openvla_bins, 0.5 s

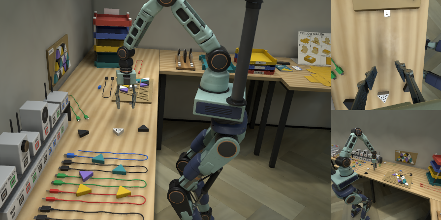R -207 -29 1684, -6 90 43, 97 -4 23, 64. Base. Camera 788, 7 -90 -43

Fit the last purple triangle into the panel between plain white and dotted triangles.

112 168 41 130 117 124 118 128 128 128
